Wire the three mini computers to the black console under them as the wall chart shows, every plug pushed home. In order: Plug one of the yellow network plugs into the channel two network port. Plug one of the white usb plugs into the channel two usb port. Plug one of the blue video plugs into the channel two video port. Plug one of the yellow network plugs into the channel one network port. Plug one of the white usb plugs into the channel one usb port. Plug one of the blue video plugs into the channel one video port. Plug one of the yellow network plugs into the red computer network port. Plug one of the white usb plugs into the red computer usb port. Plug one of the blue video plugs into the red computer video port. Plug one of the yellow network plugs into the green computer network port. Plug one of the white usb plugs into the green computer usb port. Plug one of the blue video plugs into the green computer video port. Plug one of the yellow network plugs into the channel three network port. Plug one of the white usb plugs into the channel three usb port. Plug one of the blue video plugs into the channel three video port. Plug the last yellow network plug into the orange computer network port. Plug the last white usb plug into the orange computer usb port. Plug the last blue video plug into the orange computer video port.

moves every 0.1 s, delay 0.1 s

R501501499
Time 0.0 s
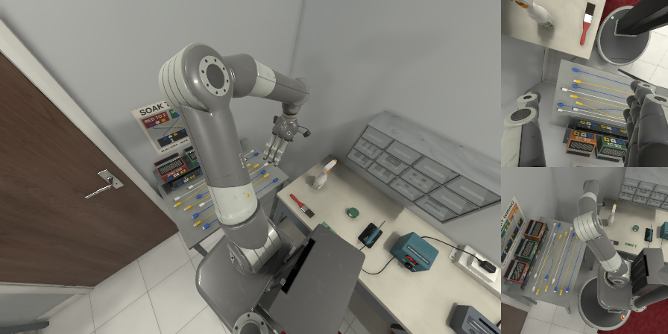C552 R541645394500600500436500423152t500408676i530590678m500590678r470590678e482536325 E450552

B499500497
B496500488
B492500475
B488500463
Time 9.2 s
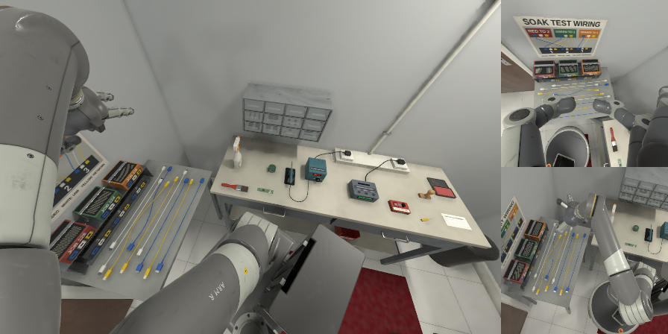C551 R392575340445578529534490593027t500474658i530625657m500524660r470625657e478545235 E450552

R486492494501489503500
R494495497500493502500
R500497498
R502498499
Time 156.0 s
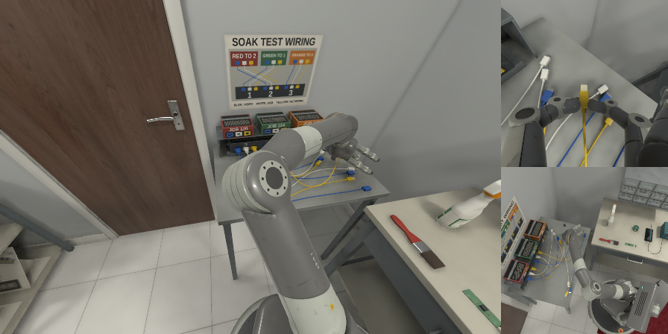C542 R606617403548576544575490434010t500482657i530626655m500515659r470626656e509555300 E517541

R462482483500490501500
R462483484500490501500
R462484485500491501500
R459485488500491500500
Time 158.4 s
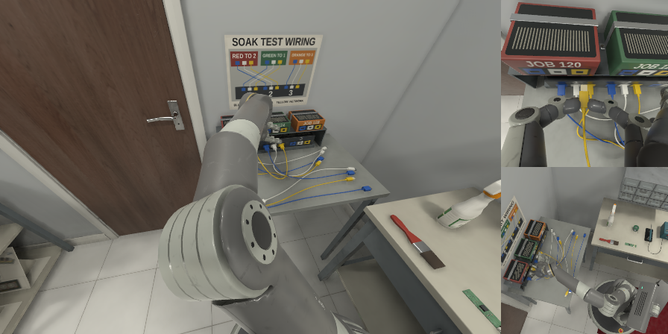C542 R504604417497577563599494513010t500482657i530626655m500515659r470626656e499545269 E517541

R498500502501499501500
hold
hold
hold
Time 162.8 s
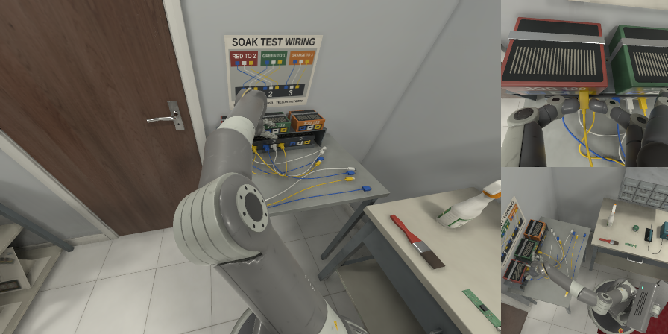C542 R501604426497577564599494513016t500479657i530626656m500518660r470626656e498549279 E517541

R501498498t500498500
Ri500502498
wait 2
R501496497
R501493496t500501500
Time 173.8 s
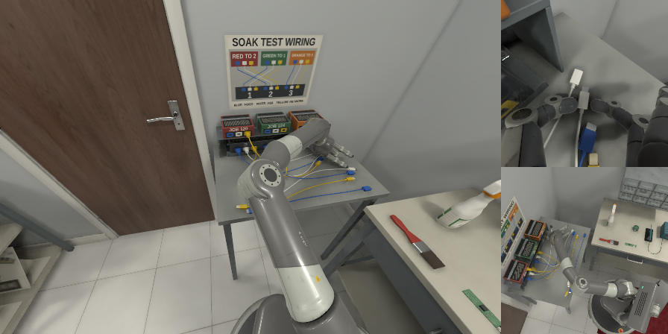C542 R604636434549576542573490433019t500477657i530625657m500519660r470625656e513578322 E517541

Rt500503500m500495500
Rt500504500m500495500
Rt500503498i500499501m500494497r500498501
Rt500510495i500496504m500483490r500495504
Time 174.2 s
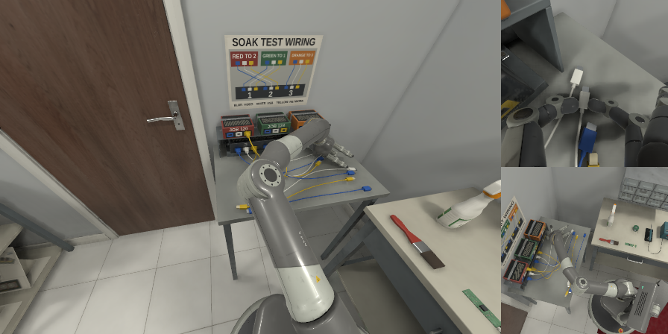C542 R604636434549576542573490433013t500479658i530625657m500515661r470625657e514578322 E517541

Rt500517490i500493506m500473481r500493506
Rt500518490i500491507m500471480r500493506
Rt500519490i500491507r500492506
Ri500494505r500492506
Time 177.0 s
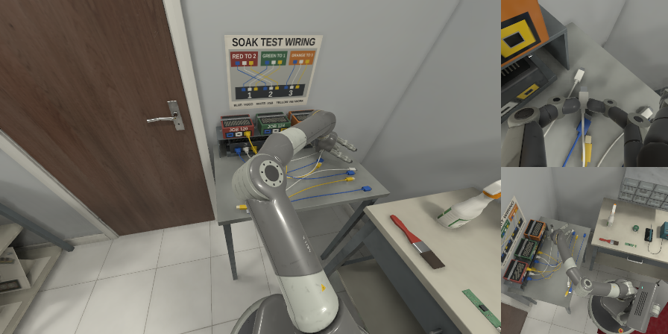C542 R599623427544576547580490441010t500481657i530626655m500514660r470627654e512568314 E517541

R475475470500490501500
R473478469500489501500
R472481469500489501500
R471481469500490501500
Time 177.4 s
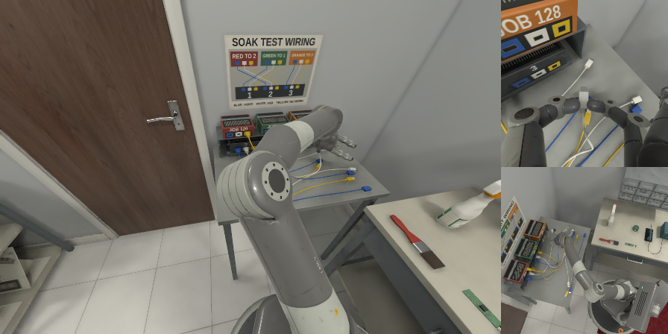C542 R586613415535576555589491456010t500481657i530626655m500514660r470627654e509552295 E517541

R468483470500490500500
R466484471500489500500
R465485473499489501500
R463486474499490501500
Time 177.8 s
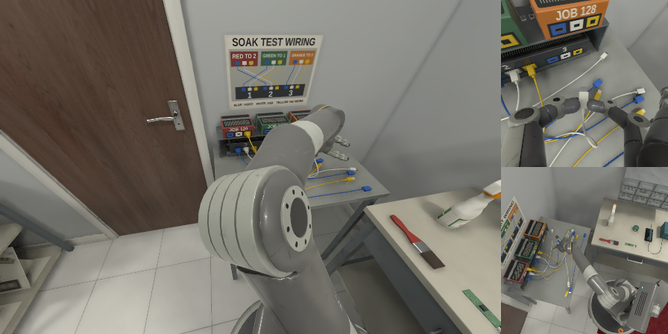C542 R572606402525576560595492471010t500481657i530626655m500514660r470627654e509541274 E517541

R460487477500489501500
R458487480500489501500
R457489484500489501500
R455491489500489500500
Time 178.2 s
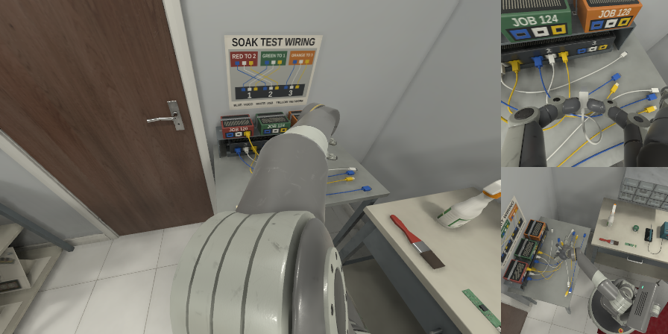C542 R553602394514577563599493487010t500481657i530626655m500514660r470627654e509536257 E517541

R455492494500489500500
R454494498500489501500
R455496502500490501500
R455497506500491501500
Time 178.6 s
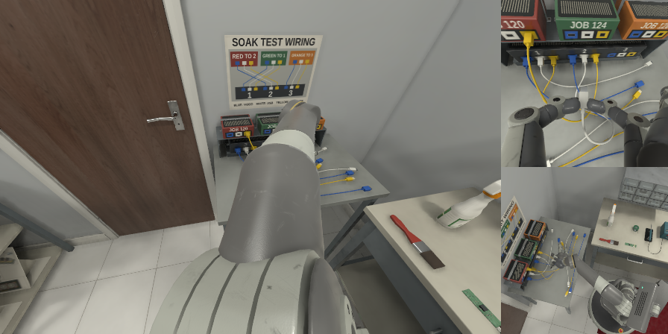C542 R533599393503577564600493504010t500481657i530626655m500514660r470627654e508536249 E517541

R455498510500492501500
R458500512500494501500
R460502515
R461503518
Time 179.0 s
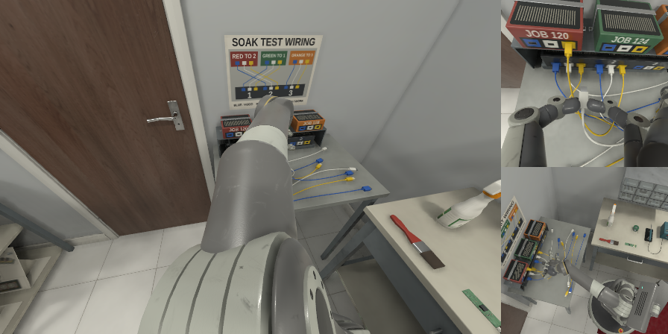C542 R513599399496577563599494514010t500481657i530626655m500514660r470627654e506537252 E517541

R464504521
R470504522
R477504520
R483504518
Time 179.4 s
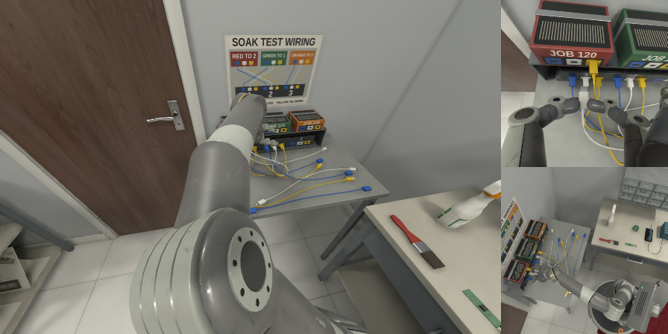C542 R498602409496578563599494514010t500481657i530626655m500514660r470627654e497544261 E517541

R489503514
R494502510
R497501505
R499500502
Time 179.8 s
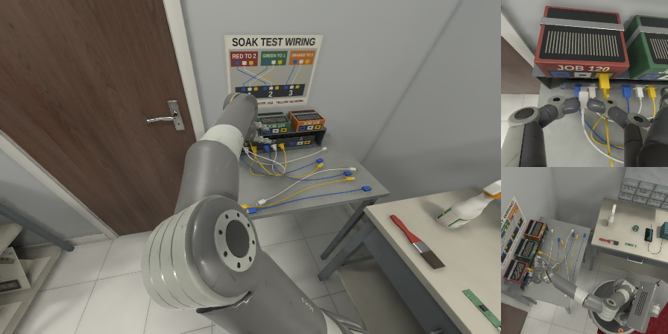C542 R493604416496578563599494514010t500481657i530626655m500514660r470627654e494548268 E517541

R499499500
hold
hold
hold
hold
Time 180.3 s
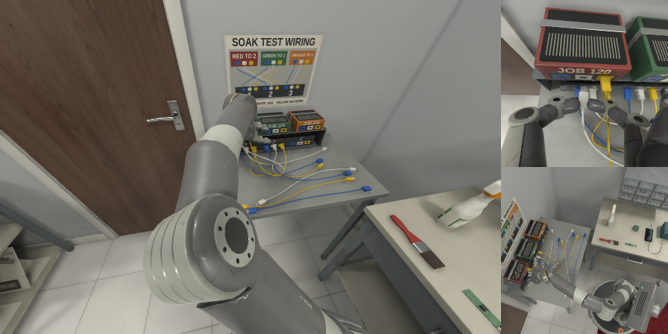C542 R492604417495577563599494514010t500481657i530626655m500514660r470627654e493549269 E517541

hold
R501497497
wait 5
R500499499
R500499501
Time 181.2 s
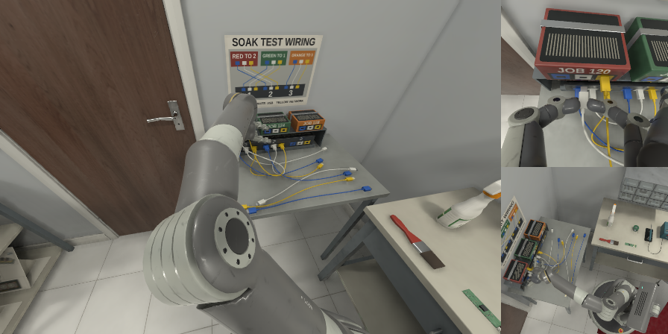C542 R493604417496577563599494514010t500481657i530626655m500514660r470627654e494549269 E517541

R499499504
R499498507
R499498507
R499499506
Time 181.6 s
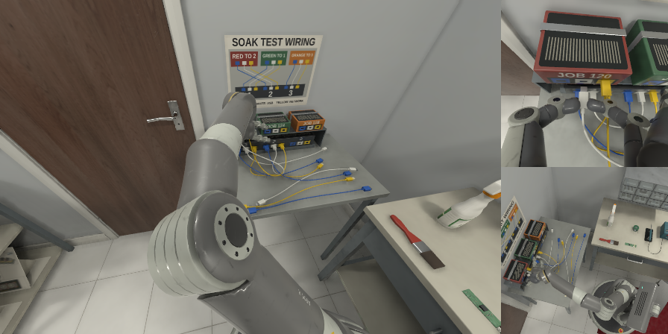C542 R492604419496577563599494514010t500481657i530626655m500514660r470627654e493550272 E517541

R499498504501500500500
R500499502
R500499501
R500499501
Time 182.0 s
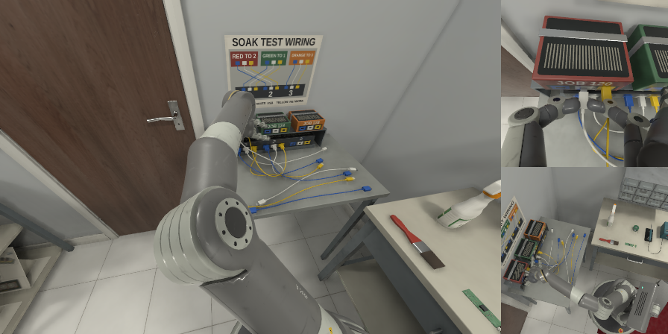C542 R491604422496577563599494514010t500481657i530626655m500514660r470627654e493551275 E517541

hold
hold
R500499502
R500499504
R500500505
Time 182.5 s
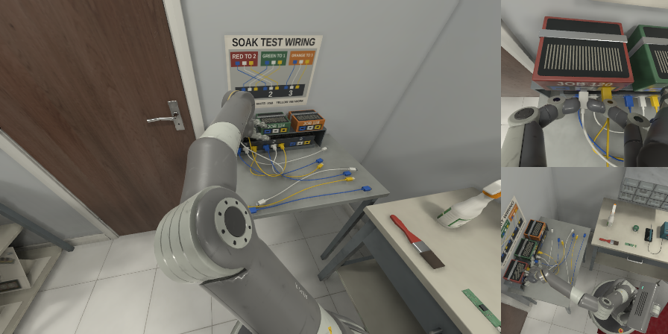C542 R491604423496577563599494514010t500481657i530626655m500514660r470627654e493552275 E517541

R500501506
R500501507
R500502506
hold
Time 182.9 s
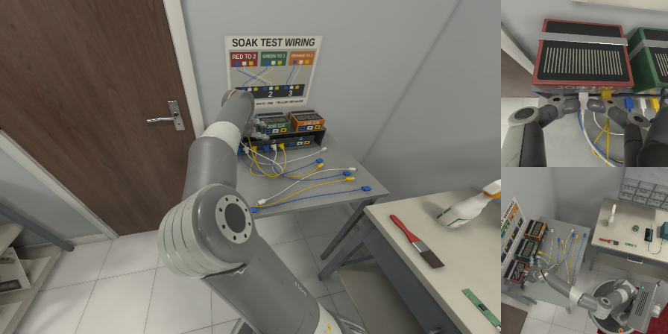C542 R491604424496577563599494514010t500481657i530626655m500514660r470627654e493552277 E517541

R500501503r500501499
Ri500497503
Ri500495505
Rt500514492i500499501m500476485
Rt500505498i500499501m500491496
R500501502t500499500i500501498m500501500
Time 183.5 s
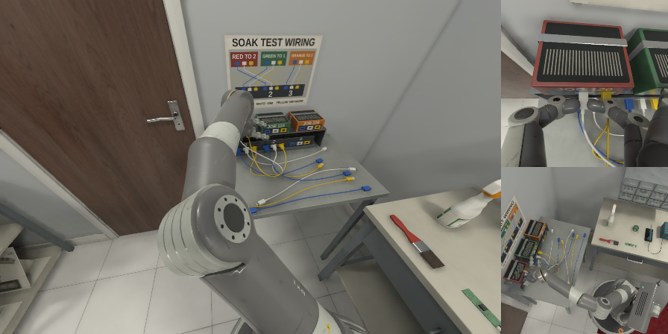C542 R491604425497577564599494513010t500481657i530626656m500514660r470628654e492553277 E517541

R500500501t500498500i500501499m500502500
R501499499t500496500i500500499m500503500
R501499498t500495500i500499501m500504500
R501499497t500495500i500498502m500507500r500498502
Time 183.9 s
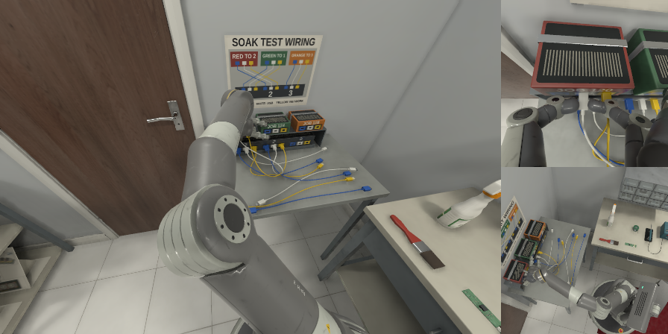C542 R491604424496577564599494513015t500478657i530627654m500516660r470628654e493553277 E517541

Rt500498501i500498502m500507501
Rt500501501m500506501r500497502
Ri500497503r500498502
Ri500497503m500504501
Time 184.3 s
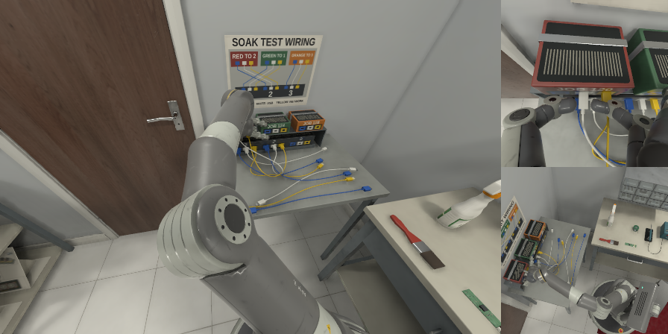C542 R491603424496577564599494514022t500476658i530627654m500521659r470625657e493552277 E517541

R501499498i500497503m500503501
R501497498i500496504
R501494497500500500500i500496504
R503489493500501500500i500496504m500500501
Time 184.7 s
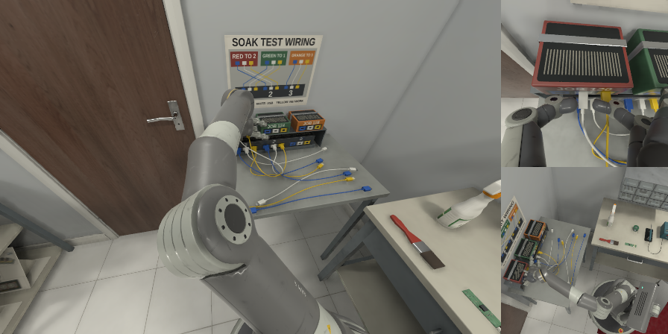C542 R491603424496577564599494513024t500477658i530625656m500524660r470625657e493552276 E517541

R507486489500503500500m500498500
R517485485501506500500i500501499m500497500
R524487481501510500500e487513502
R534492480500513499500e483517503
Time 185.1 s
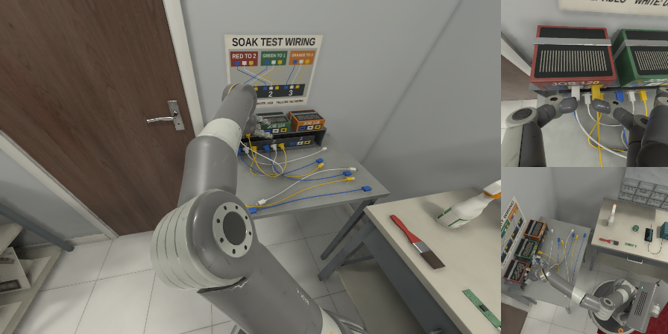C542 R496598419501577564600494506022t500477658i530623659m500522660r470625657e493551273 E517541

R540498481500515499500
R545502483500517499500
R546503484500517499500
R546506486500516499500
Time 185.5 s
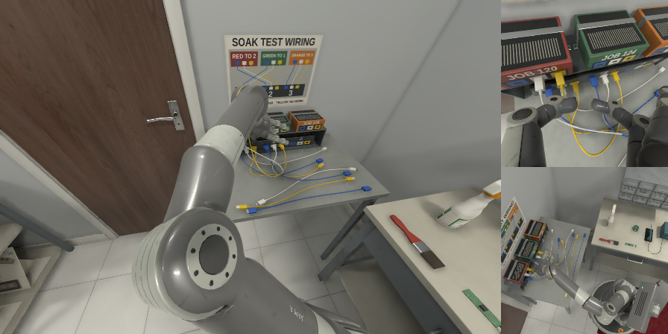C542 R515597412516577562598493482021t500477658i530624657m500521660r470625657e489552268 E517541

R547507487500517499500
R547507488500517499500
R546508488500517499500
R547509488500517499500
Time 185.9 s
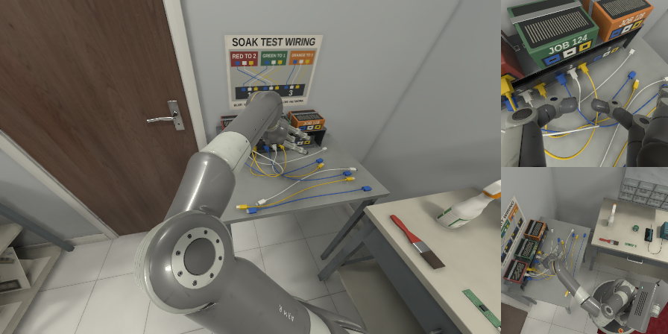C542 R535601407531577556591493458021t500477658i530624657m500521660r470625657e485556270 E517541

R547509489500516498500
R547510490499516499500
R546511490499517499500
R546511490500517499500
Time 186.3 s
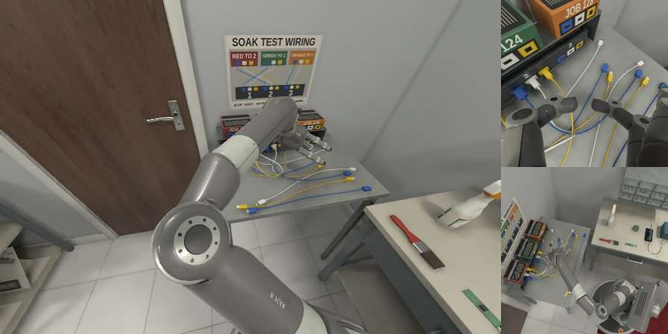C542 R557605402545577545577492437021t500477658i530624657m500521660r470625657e484562278 E517541

R545512490500516499500
R546512491500516499500
R546513491500516499500
R545514491500516499500
